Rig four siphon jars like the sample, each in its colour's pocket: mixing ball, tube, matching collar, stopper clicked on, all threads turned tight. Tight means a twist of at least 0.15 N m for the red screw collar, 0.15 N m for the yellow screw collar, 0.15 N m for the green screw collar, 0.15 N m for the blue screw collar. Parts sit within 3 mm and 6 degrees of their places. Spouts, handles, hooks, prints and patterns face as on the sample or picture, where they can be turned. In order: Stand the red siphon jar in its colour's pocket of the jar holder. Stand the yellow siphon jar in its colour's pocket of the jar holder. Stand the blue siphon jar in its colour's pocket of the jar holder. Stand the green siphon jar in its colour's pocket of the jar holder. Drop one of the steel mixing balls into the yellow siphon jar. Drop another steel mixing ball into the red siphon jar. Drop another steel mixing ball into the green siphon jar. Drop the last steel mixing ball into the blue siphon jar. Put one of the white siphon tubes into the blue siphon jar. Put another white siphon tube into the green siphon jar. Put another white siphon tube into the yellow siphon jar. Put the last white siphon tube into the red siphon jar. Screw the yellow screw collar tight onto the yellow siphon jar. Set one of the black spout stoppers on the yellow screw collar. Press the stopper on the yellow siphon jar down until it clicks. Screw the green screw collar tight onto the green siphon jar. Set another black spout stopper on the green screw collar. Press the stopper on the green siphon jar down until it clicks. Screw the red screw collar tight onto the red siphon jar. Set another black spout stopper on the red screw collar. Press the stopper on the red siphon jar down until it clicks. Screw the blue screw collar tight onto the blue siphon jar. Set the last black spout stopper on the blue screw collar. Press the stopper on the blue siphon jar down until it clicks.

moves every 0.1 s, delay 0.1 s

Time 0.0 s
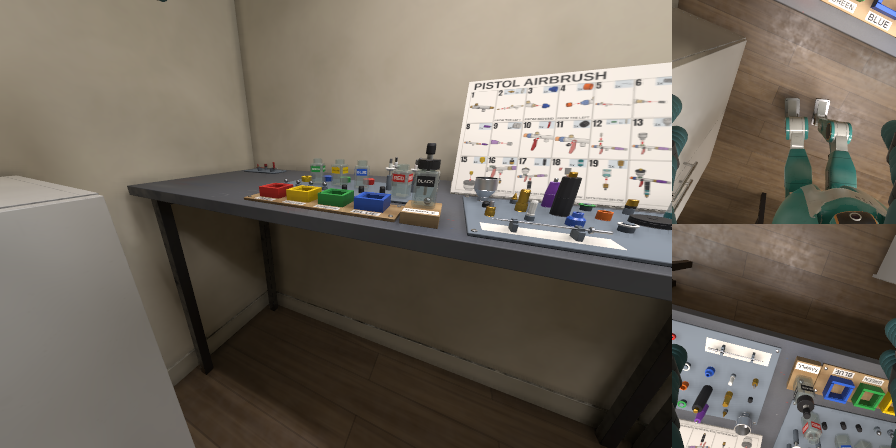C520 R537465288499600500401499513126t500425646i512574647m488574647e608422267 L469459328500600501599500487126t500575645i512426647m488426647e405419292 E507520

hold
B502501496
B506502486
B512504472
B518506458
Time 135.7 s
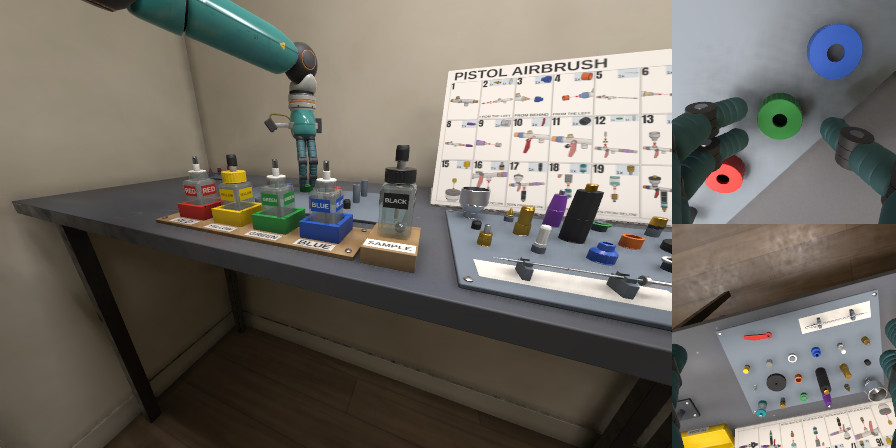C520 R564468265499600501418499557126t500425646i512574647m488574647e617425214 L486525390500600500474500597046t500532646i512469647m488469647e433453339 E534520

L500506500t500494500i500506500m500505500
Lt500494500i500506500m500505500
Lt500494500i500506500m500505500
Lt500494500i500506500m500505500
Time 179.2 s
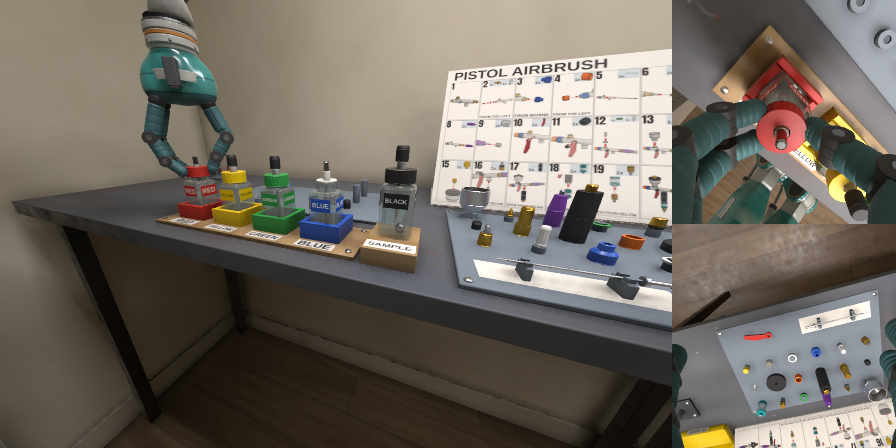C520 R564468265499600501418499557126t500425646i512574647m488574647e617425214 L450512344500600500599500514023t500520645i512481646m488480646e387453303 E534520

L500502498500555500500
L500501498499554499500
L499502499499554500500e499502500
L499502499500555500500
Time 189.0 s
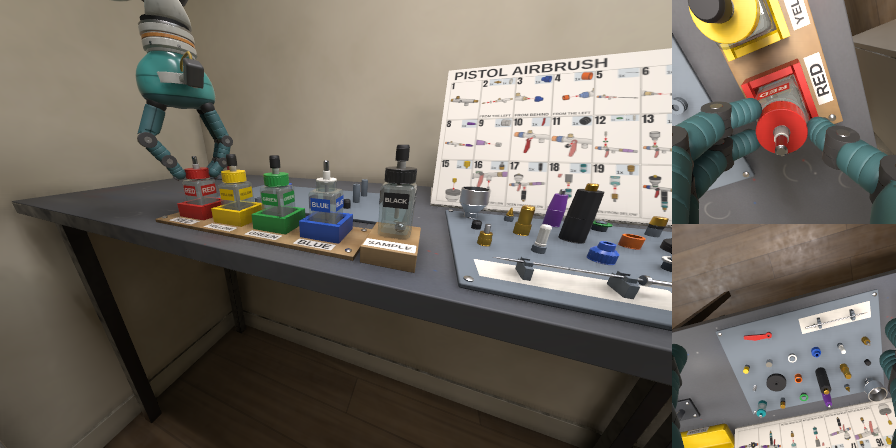C520 R564467265499600501418499557126t500425646i512574647m488574647e617424214 L449513343500600500427500431030t500524645i512477647m488476646e386456303 E534520

L501500499500464500500
L501500499500454501500e501498501
L501500500500450501500
L501500500500449500500e501500501
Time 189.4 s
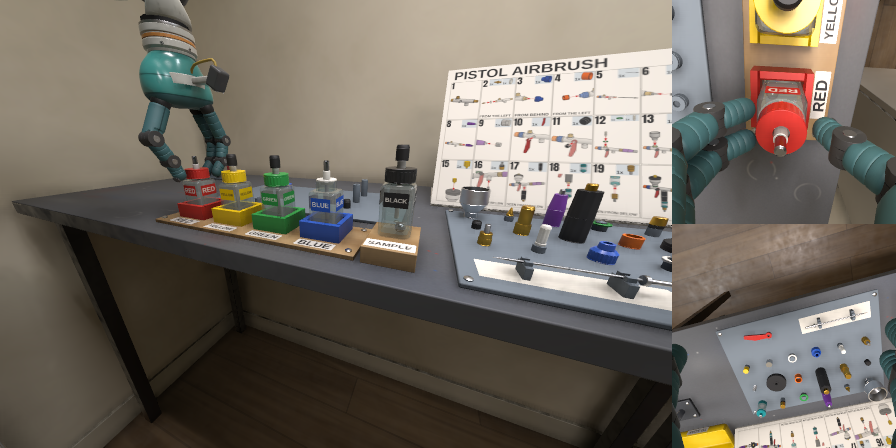C520 R564467265499600501418499557126t500425646i512574647m488574647e617425215 L449513343500600500471500404038t500528645i512473647m488474646e386455303 E534520

L500500500500449500500
L500500500500449500500
L501500501500449501500e501500502
L501500501500449501500
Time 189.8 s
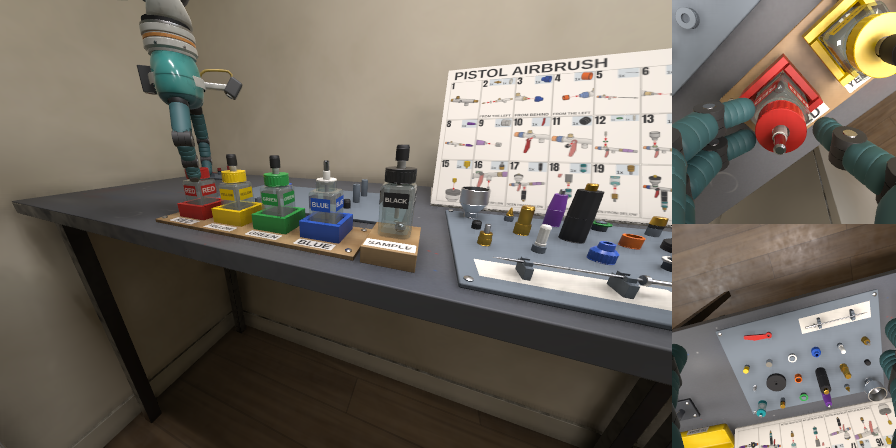C520 R564467265499600501418499557126t500425646i512574647m488574647e617424214 L449513343500600500547500412038t500528645i512473647m488474646e386454302 E534520

L501500501501450500500
L500500500500449500500e500501500
L500500500500448500500
L500500501500449501500
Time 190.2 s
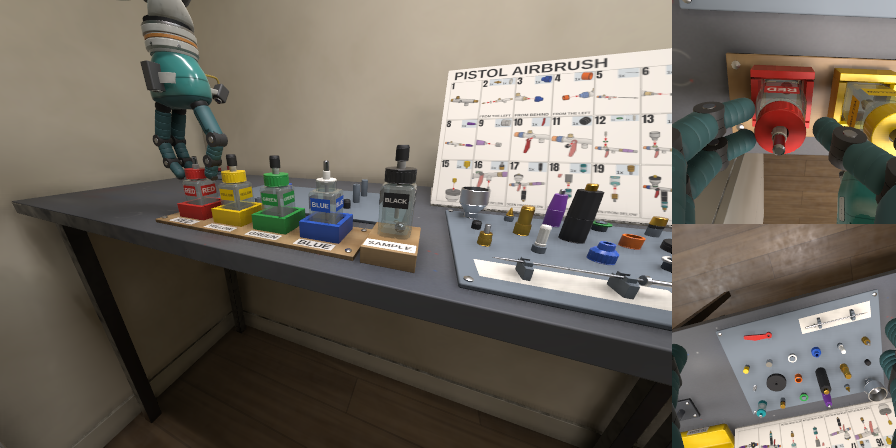C520 R564467265499600501418499557126t500425646i512574647m488574647e617424214 L450513343500600500598500479038t500528645i512473647m488474646e386454303 E534520

L500500501500450501500
L500500501500451500500e500501500
L500500500500461500500
L500500500500473500500
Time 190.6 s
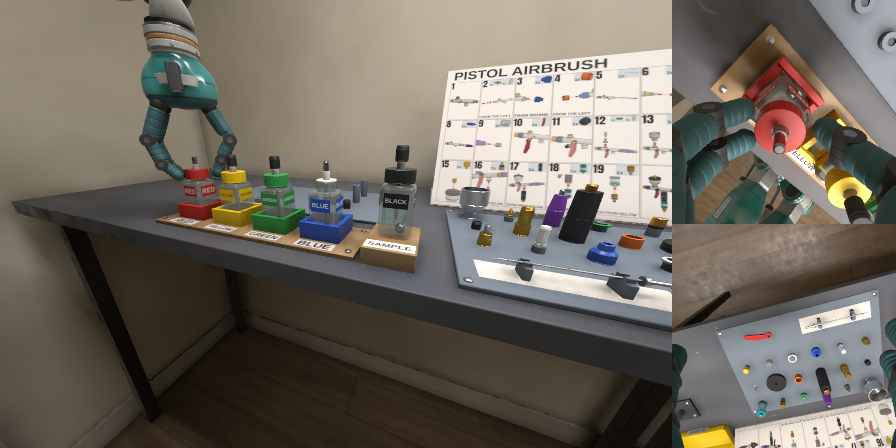C520 R564468265499600501418499557126t500425646i512574647m488574647e617425214 L450513344500600500590500544038t500528645i512473647m488474646e387453303 E534520

L500500500500486500500
hold
hold
L500500500500499501500t500496500i500505500m500504500
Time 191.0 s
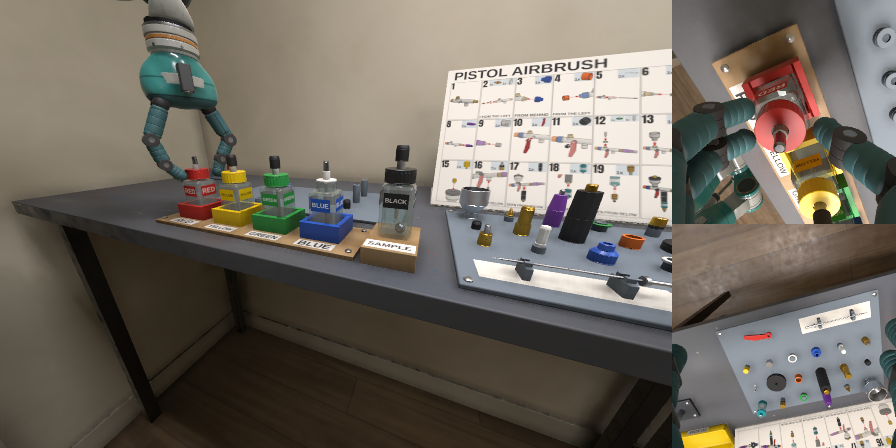C520 R564468265499600501418499557126t500425646i512574647m488574647e617425214 L450513344500600500575500566038t500528645i512473647m488474646e387453303 E534520

L500500500500498501500t500495500
Lt500495500i500506500m500505500
Lt500495500i500506500m500505500
L500500500500501499500t500495500i500506500m500504500
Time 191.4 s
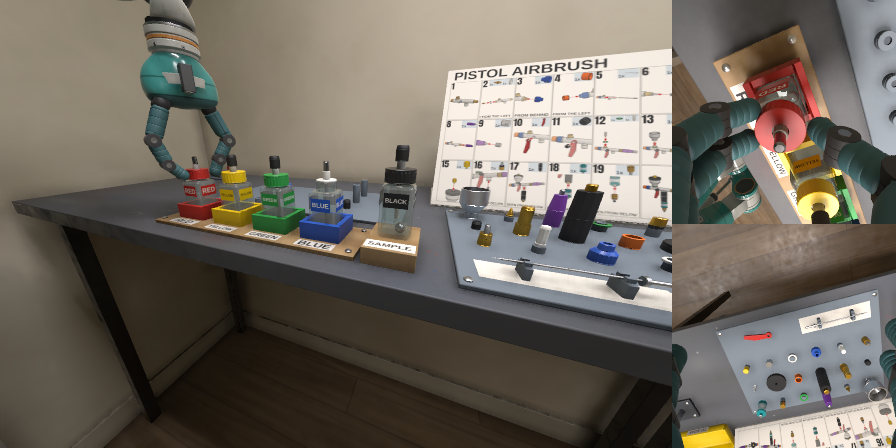C520 R564468265499600501418499557126t500425646i512574647m488574647e617425214 L450513344499600500574501567029t500524645i512477647m488477646e387453303 E534520

L500500500500504499500t500501500i500500499m500505500
L500500500500511500500t500495498i500505498m500503499
L500500500500521500500t500487495i500511496m500508497
L500500500500534500500t500483494i500513496m500510496e500504501
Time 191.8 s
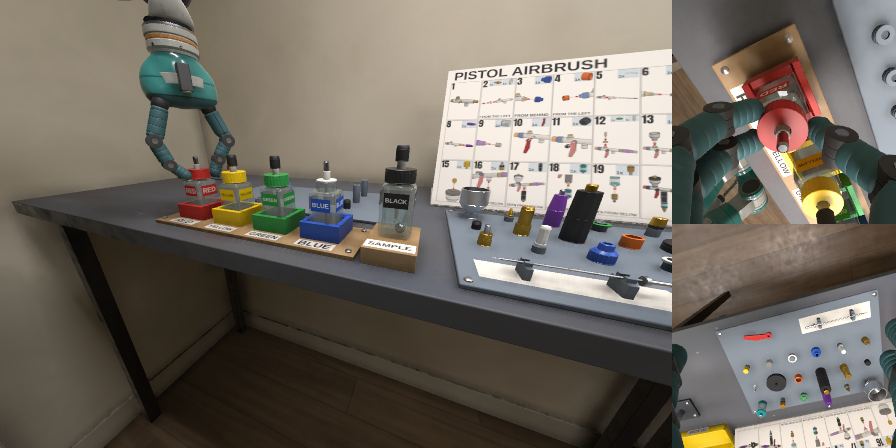C520 R564468265499600501418499557126t500425646i512574647m488574647e617425214 L450513344500600500579500561026t500523646i512479647m488480647e387453303 E534520

L500500499500544500500
L500500499500549499500
L500500499500550499500
L500500499500550500500e499504500
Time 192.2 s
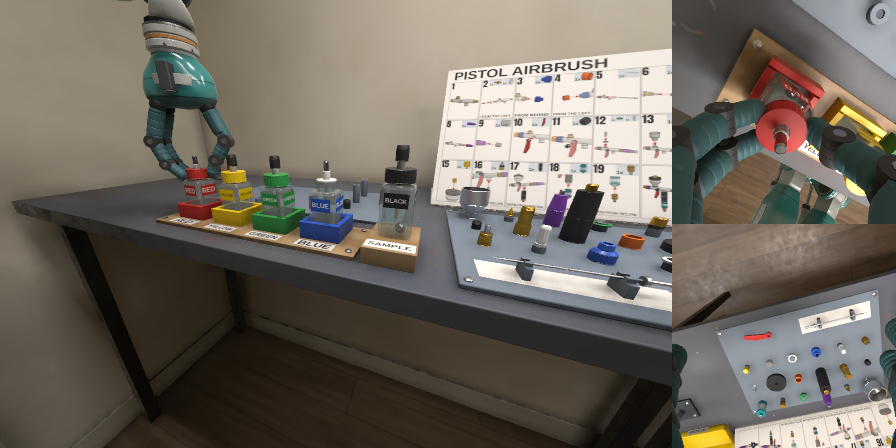C520 R564468265499600501418499557126t500425646i512574647m488574647e617424214 L450513344500600500600500503024t500521645i512480646m488481646e386454303 E534520

L500500499500550500500
L500500500500550499500
L500500499500550499500
L500500499500550500500e501502501
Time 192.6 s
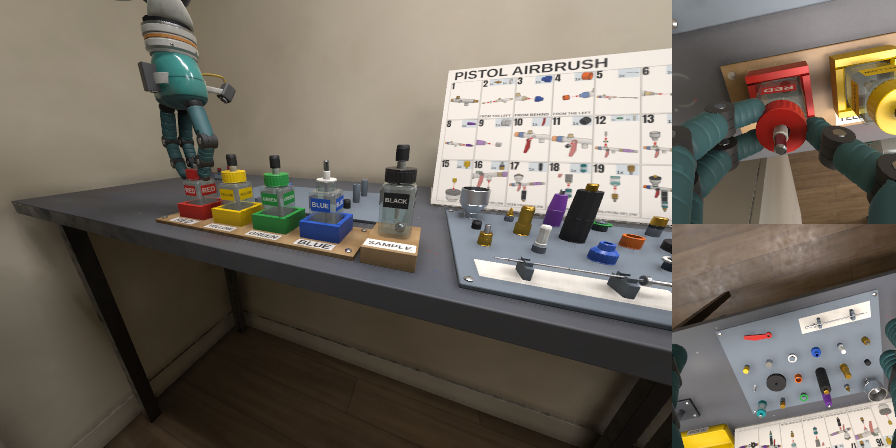C520 R564467265499600501418499557126t500425646i512574647m488574647e617424214 L449513343500600500575500433024t500521645i512480647m488481646e386454303 E534520

L499500500500550500500
L499500500499551499500
L499500500499549499500t500484494i500515495m500512496e500501500
L500500500500539500500t500482493i500518494m500512496
